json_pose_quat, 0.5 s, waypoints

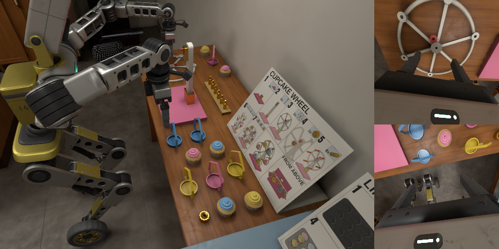R 374 -278 228, 0 0 -100, 0 -100 0, 110. L 548 320 106, 0 0 -100, -20 -98 0, 75. Base. Camera 274 -897 768, 21 69 -70, 96 -29 0
{"right": {"position": [0.374, -0.278, 0.228], "rotation": [0.000, -1.000, 0.000, 0.000], "gripper": 0.110}, "left": {"position": [0.548, 0.320, 0.106], "rotation": [0.001, 0.995, -0.099, 0.001], "gripper": 0.075}, "base": [0.000, 0.000, 0.000]}

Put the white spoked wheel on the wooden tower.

{"left": {"position": [0.547, 0.319, 0.015], "rotation": [0.001, 0.996, -0.094, 0.000]}}
